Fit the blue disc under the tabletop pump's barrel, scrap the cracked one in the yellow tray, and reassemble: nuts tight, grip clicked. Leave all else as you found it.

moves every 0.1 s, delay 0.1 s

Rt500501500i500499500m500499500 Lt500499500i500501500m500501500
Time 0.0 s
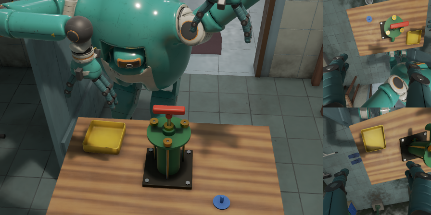C542 R443694476499600500595501470126t500425646i512574647m488574647e378646508 L537640482500600500405500530126t500575645i512426647m488426647e581619529

R499494498t500509500i500491500m500491500 L499501500t500491500i500509500m500509500
R499485495t500512500i500488500m500488500 L498502499t500488500i500512500m500512500
R498475492t500511499i500489499m500489499 L499503499t500489500i500511500m500511500
R497469491t500508499i500490499m500490499 Lt500492500i500511500m500511500
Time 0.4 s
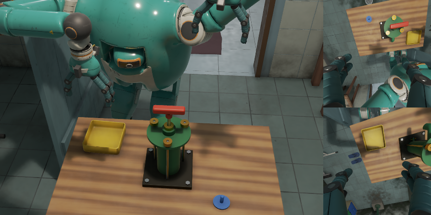C542 R443690474499600500595500470111t500435646i512563647m488563647e379645509 L537640482500600500405500530112t500565646i512436647m488436647e581619529

R497468491t500506500i500489500m500489500 L500500500t500494500i500511500m500511500
R498469491t500506500i500488500m500488500e509478506 Lt500494500i500511500m500511500
R498474492t500506500i500488500m500488500e509475508 Lt500494500i500511500m500511500
R498479493t500507500i500488500m500488500 L500500500t500493500i500511500m500511500
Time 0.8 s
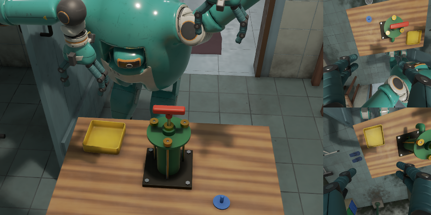C542 R442678471500600500595501470092t500443646i512552647m488552647e382638510 L537641482500600500405500530093t500557646i512448647m488448647e581619529

R498488495t500508500i500488500m500488500 Lt500492500i500511500m500511500
R499495498t500509500i500488500m500488500 Lt500492500i500511500m500511500
Rt500509500i500495500m500495500 Lt500491500i500510500m500510500
Rt500509500i500495500m500495500 Lt500491500i500505500m500505500
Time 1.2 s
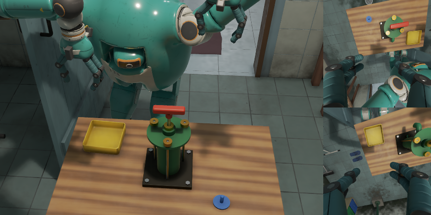C542 R441672469499600500595501470065t500453646i512536647m488536647e384634511 L536641481500600500405500530068t500547646i512463647m488463647e581619529

Rt500509500 Lt500491500i500504500m500504500
Rt500502500 Lt500490500 B499501503
Rt500515497i500486497m500486497 Lt500492498i500509498m500509498 B497506514
Rt500505500i500499500m500499500 Lt500498500i500501500m500501500 B494514530
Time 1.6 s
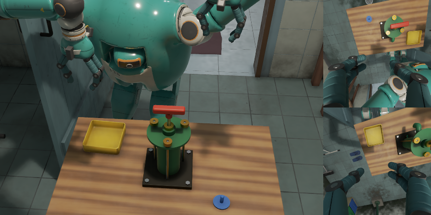C542 R442672469500600500596500471053t500462646i512532647m488532647e385634511 L537641482500600500404500530051t500536646i512468647m488468647e581619530

Rt500504500i500499500m500499500 Lt500499500 B490522547
Rt500498501i500506501m500506501 B486528559
B485530564
B485529563
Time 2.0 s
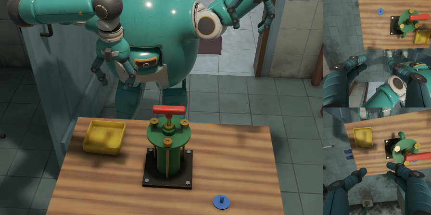C542 R470672467499600500599501485045t500467645i512530646m488530646e403634502 L562641494500600500401500515048t500534646i512469647m488469647e596619545

B487526557
B490520545
B494513529
B498505512
